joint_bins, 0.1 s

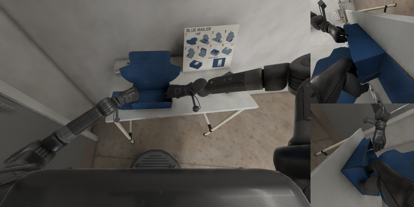R joints 99 39 -134 101 -21 1 69, 485 -98 43, 47 11 -88, -5 99 9, 4, tips 14 38 124, 23 57 125, 6 58 125, -10 42 56, -21 40 52. L joints 23 45 -46 114 15 -31 -40, 507 145 66, 87 13 -47, -13 99 3, 18, tips 16 -23 124, 15 -67 126, 7 -44 72, -10 -40 63, -21 -39 57. Torso joints 292. Base. Head 0 55. Camera 81 0 589, 54 0 -84, 0 -100 0

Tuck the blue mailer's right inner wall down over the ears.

128 128 128 128 128 128 128 0 128 128 128 128 128 128 128 128 128 128 129 127 128 129 127 140 136 125 131 152 117 127 40 128 128 128 128 128 128 128 128 129 128 128 129 128 128 128 128 128 128 128 128 128
